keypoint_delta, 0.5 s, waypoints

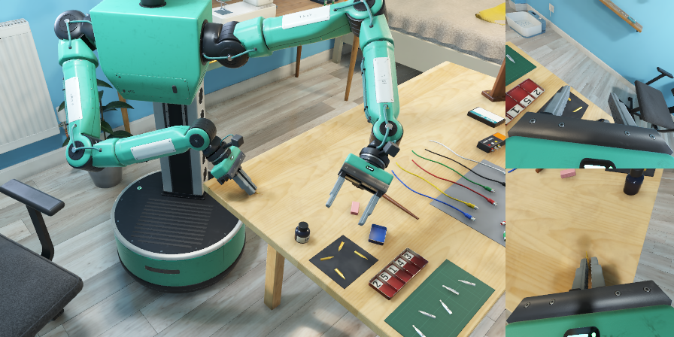R 14 786 935, 66 72 -22, -31 -1 -95, 7. L 225 658 711, -49 50 -71, -87 -27 42, 70. Camera 803, 1 61 79, 100 -2 0

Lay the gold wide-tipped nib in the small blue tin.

R501500501497500492501501505 L500500500
